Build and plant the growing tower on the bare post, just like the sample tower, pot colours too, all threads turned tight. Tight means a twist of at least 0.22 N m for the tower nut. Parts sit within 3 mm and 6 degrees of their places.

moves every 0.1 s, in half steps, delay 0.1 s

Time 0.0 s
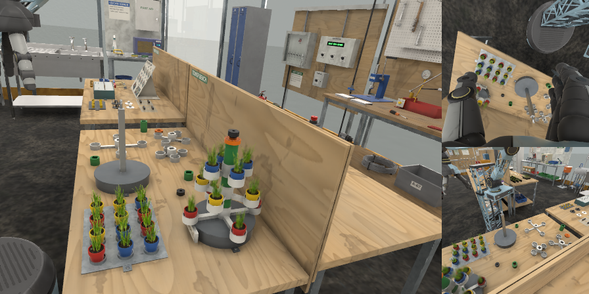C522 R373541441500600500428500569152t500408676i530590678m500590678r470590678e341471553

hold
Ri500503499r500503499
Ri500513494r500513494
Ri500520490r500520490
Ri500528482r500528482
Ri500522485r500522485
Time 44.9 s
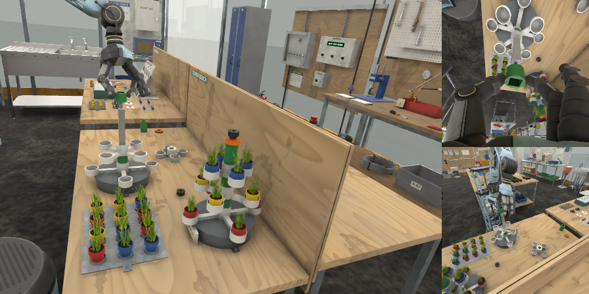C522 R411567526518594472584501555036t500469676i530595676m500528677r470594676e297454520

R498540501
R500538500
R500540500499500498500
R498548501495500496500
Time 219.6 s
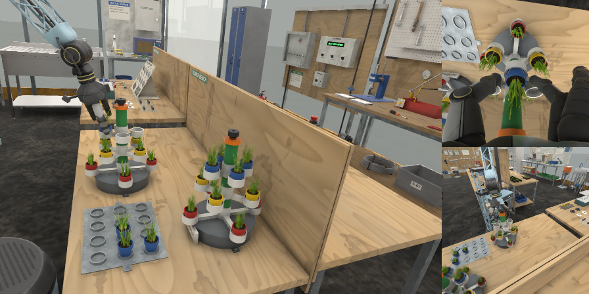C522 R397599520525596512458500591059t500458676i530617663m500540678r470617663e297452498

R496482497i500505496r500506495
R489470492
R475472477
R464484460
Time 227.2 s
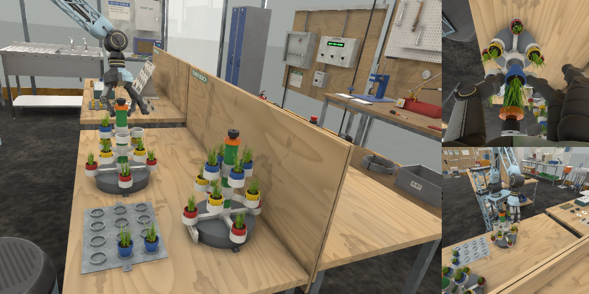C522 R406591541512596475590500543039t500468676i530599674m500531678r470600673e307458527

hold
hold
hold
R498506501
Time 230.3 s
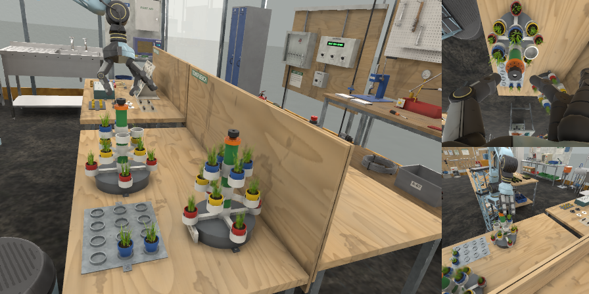C522 R413564524509596475595500532059t500458676i530624657m500541678r470624657e303455517

R558532391500524500500
R560546394500524500500
R561554396499522498500
R558560400499522498500
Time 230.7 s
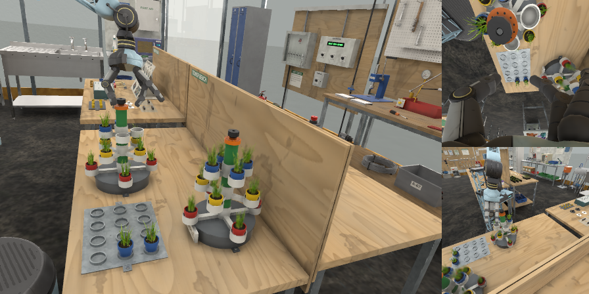C522 R423569504504596474599501517059t500458676i530624657m500541678r470624657e314459518

R556562401499522498500
R557566402499522498500
R558570404499522498500
R556572405499520498500
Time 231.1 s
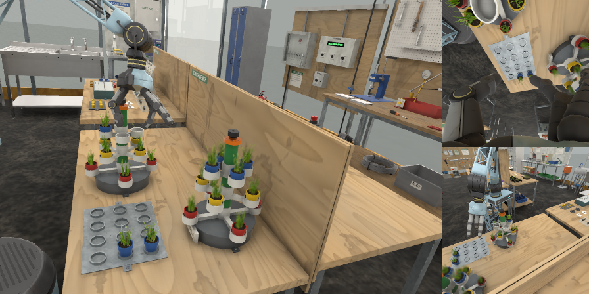C522 R436582483499596473600501500059t500458676i530624657m500541678r470624657e332468517

R555574406499520498500
R555576406499518498500
R556578408499516498500
R552580410499516498500
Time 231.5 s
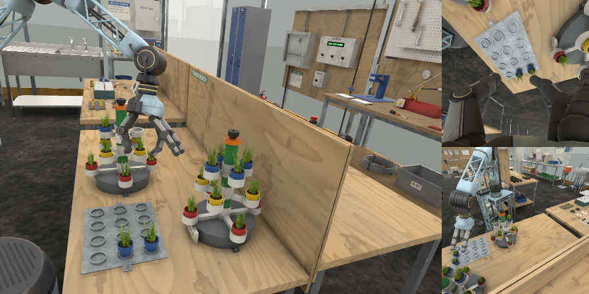C522 R449600460495596473599501484059t500458676i530624657m500541678r470624657e356485510

R550584411498514496500
R548588414498512496500
R545592418499510498500
R537596424499506498500
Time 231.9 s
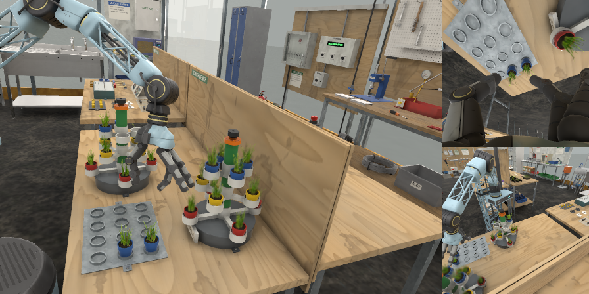C522 R458616443492596474597501475059t500458676i530624657m500541678r470624657e368498502

R530596432
R516588449
R507578465501500497500
R500558482
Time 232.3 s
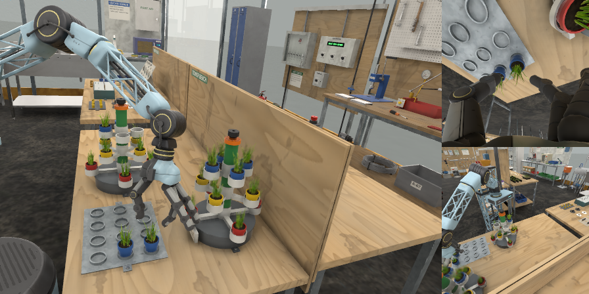C522 R464636428491596474596501471059t500458676i530624657m500541678r470624657e379515492

R499540494499500498500
R500520500
hold
hold
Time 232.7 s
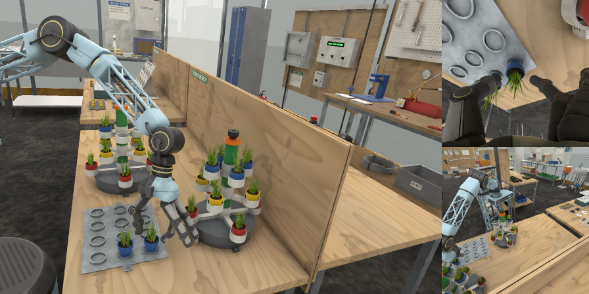C522 R464645426492596474596500471059t500458676i530624657m500541678r470624657e381521490

hold
hold
R498508501
R498514501t500502500m500498500
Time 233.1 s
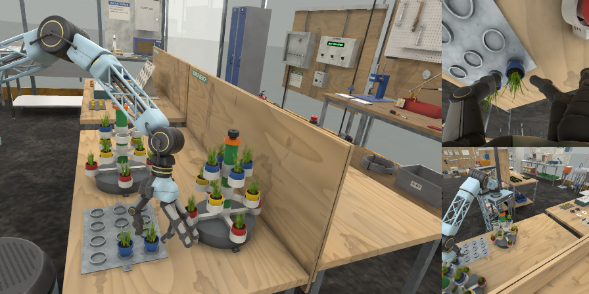C522 R464645426492596474596500471059t500458676i530624657m500541678r470624657e381521490

R498520501t500501500m500499500
R500518500t500504499i500498502m500494499r500498502
R500514500t500502500i500501500m500498500r500501500
R500510500t500505500m500496500
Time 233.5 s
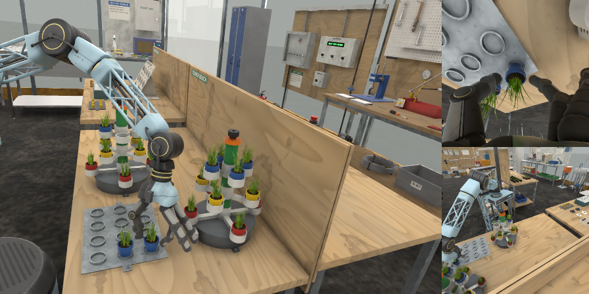C522 R464649426492596474596500471055t500460676i530624657m500538678r470624657e382523490

R498506501t500507500m500494500
Rt500505500m500495500
R500500500t500506500m500495500
Rt500506500m500495500
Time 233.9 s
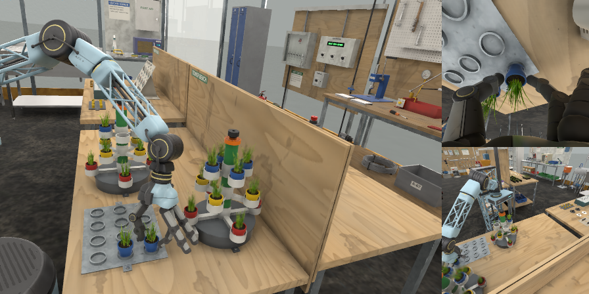C522 R464650426492596474596500471044t500465676i530625656m500533678r470624658e382523490

R500500500m500495500r500501499
Rt500502499i500498501m500496499r500500499
R500496500t500504498i500495505m500492497r500496503
R499480503i500493506r500493506
R497458506t500506499i500492506m500491498r500494505
